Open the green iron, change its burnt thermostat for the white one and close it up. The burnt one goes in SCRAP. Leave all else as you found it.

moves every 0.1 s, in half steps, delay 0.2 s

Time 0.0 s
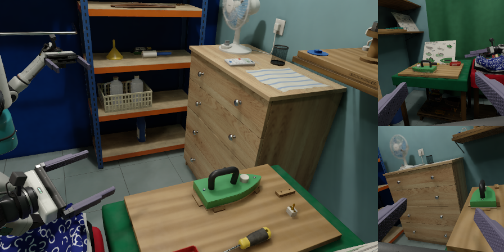C529 R447629407568507573567534435128e340654388 L379608555567507426426494433128e288649568

hold
R500496500 L500496500
R500486500e500486500 L500486500e500486500
R500470500e499470502 L500470500e500470500
R500458500e500458500 L500458500e500458500
R500450500e500456496 L500450500e502454504
R500450500e500456496 L500450500e502456504
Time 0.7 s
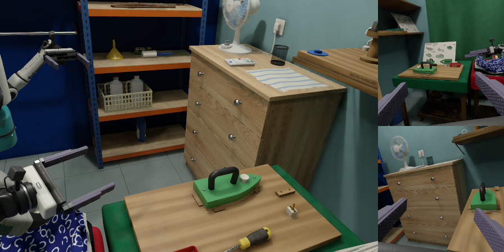C529 R447624407568507573567534435128e340651388 L379604555567507426426494433128e288646568

R500458500e500458500 L500456500e500458500
R500458500e500458500 L500458500e500458500
R500460500e500460500 L500460500e500460500
R500460500e500462500 L500462500e500462500
R500462500e499462502 L500462500e498462499
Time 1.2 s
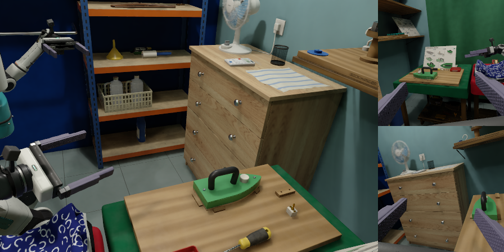C529 R447611407568507573567534435128e340639388 L379591555567507426426494433128e288634568

R500460500e500460500 L500460500e500460500
R500460500e500460500 L500460500e500460500
R500462500e499460502 L500462500e500462500
R500470500e498462506 L500468500e498464496
R500482500e499472509 L500482500e497474493
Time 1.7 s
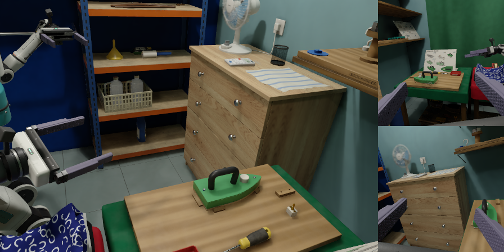C529 R447600407568507573567534435128e340628387 L379580555567507426426494433128e288623568

R500494500
hold
hold
hold
hold
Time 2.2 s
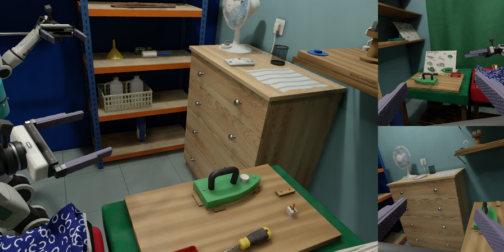C529 R447597407568507573567534435128e340622389 L379577555567507426426494433128e288617567

hold
R501500506
R508502514503496499500
R513504525504494500500
R517506537506492499500
R519506548506488499500
R523508560506486499500
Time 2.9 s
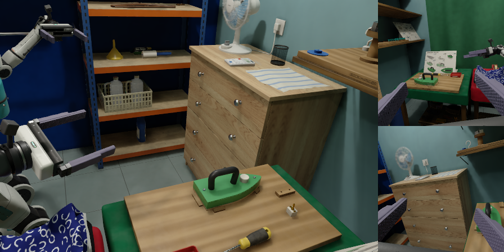C529 R448598410566506575569536437128e341623389 L379577555567507426426494433128e288617567

R526506571507484497500
R526504583509482496500e546520520
R525502594508480498500e552520523
R522498607505476496500
R518492616504474493500
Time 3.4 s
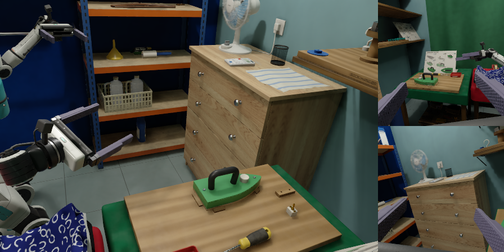C529 R454599427555499584578538450128e351627392 L379577555567507426426494433128e288617567

R513490625504474493500
R505486634503472492500
R496482640499470490500
R488480642498468489500
R479478641494468487500
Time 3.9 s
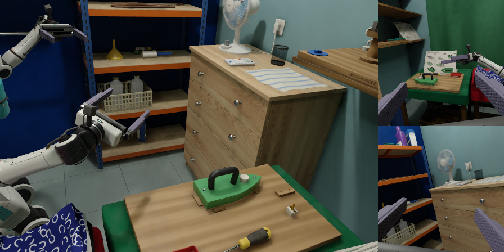C529 R459597460532492594590535473128e368631399 L379577555567507426426494433128e288617567

R468480639492470486500
R456484636489470484500
R449488629487470480500e573482530
R445494619485472479500e574476526
R442504610483474478500e569472525
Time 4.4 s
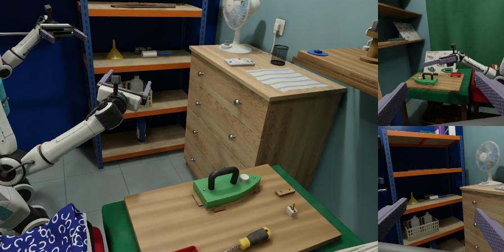C529 R451592499501495600598522500128e388630408 L379577555567507426426494433128e288617567

R439512599480474475500e567466526
R442520587478476474500e564464522
R447530573479480473500e559462519
R452538560479482473500e554460516
R461542551479484473500e550458515
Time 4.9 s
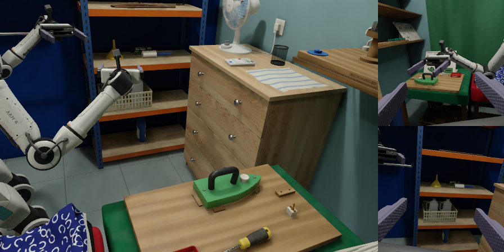C529 R436593528477514596597502523128e407622415 L379577555567507426426494433128e288617567

R468548539478486474500e546458513
R477550528478488474500e541458510
R488552519481490474500e538458508
R495552511480490475500e535460505
R500550504481492478500e530464505
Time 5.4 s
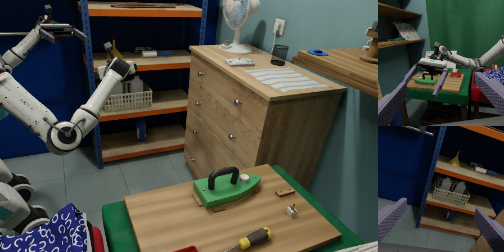C529 R425605541470540587591484539128e420611419 L379577555567507426426494433128e288617567

R504546500484494480500e525466502
R508540498486496481500e520470498
R513536494487496483500e517474499
R512532493490496486500e514478500
R512526493490498489500e511482498
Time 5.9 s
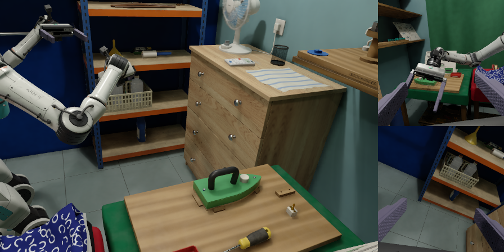C529 R426619542475559577583472548128e428601420 L379577555567507426426494433128e288617568

R509518494492500490500e509484501
R508512495494500494500e506490499
R504508498e503494499
hold
hold
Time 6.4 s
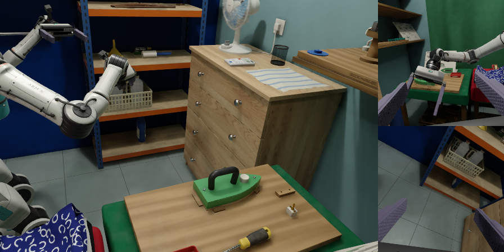C529 R428625541480567572579468552128e431596420 L379577555567507426426494433128e288617568

hold
L506514499504496512500
L514530500511490528500
L522550502519482545500
L528566504525474561500
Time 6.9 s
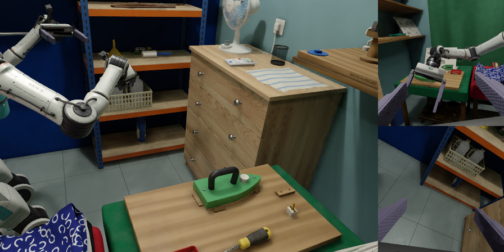C529 R429625541480567571579468552128e431596420 L380579555568513428428490431128e287617568

L530574505528468568500e514444549
L529576507529462566500e535444541
L528574508531458563500e555446533
L526570512533454559500e574448521
L524566511536452556500e580438520
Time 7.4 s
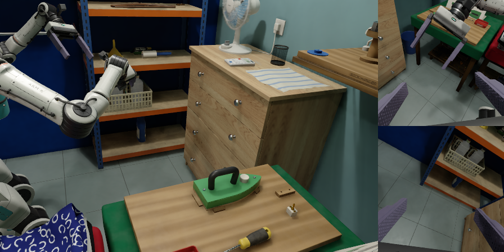C529 R429625541480567571579468552128e431596420 L388598556561566456462476411128e289604579

L520560510534452550500e577420521
L514546511528460537500e562428514
L509530508519474522500e543452504
R500500500 L503516502508488510500e521476501
Le504494500
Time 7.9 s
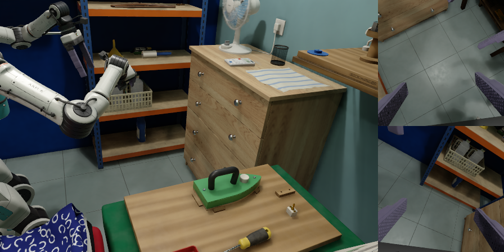C529 R429625541480567571579468552128e431596420 L393613559533594500508498400128e309586585

L498500499500500500500
hold
hold
Le492474512
Le486446522
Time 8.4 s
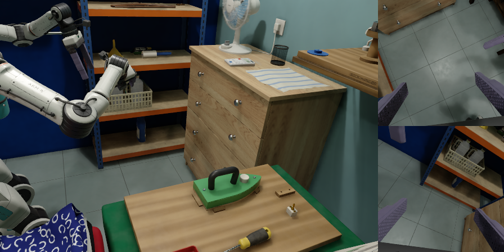C529 R429625541480567571579468552128e431596420 L393614559531595504511500401128e312583585

L500500500e482434524
Le485432519
Le486434515
Le485432512
Le489432510
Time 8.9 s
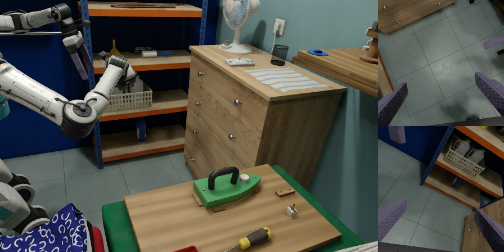C529 R429625541480567571579468552128e431596420 L394614559531595504511501401128e308570589

Re502500501 Le492434502
Le494432498
Le497430493
Le499434490
Le499436487
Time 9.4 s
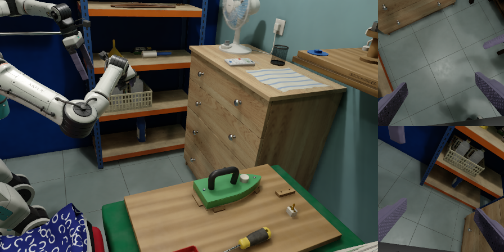C529 R429625541480567571579468552128e431596420 L394614559531595504511500401128e306552591

Le500450488
hold
L500500500
hold
hold
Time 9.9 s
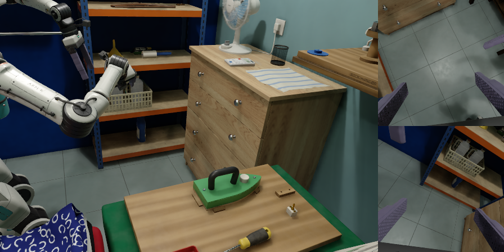C529 R429625541480567571579468552128e431596420 L394614559531595504511500401128e306538588

hold
B504500499
B512500496
B523500492
B534500489
B544499486
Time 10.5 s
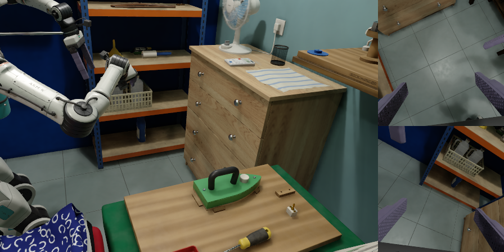C529 R430625541480567572579468552128e432596421 L395614560531595503511500401128e308538590

B552499484
B558499482
B562499480
B565499479
R501500498 B566499479
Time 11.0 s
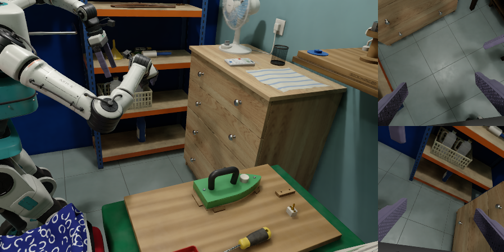C529 R454625551484567572582468547128e449596430 L420614571531595502505500400128e334538606

B565499479
B562499480
B557499481
R499500502 B551499483
B543499486
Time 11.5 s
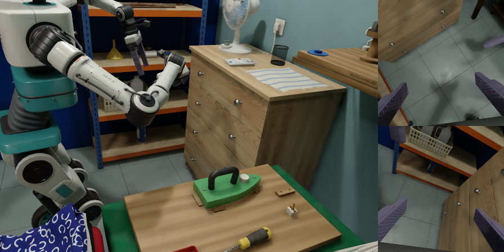C529 R488625562490567573586469541128e473596442 L456614585531595499497500400128e373538626

B533499490
B522500493
B512500496
B504500497
B503500492
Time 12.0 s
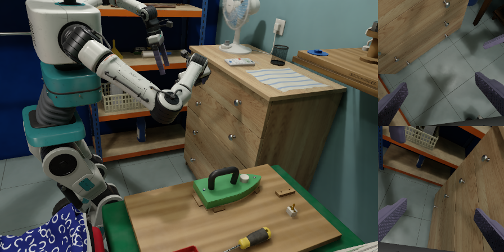C529 R509626567493567574588469537128e489596448 L478614592531595498492500400128e397538637

B507500484
B512500475
R504502498 B516500466
L501500498 B519499458
B522499451
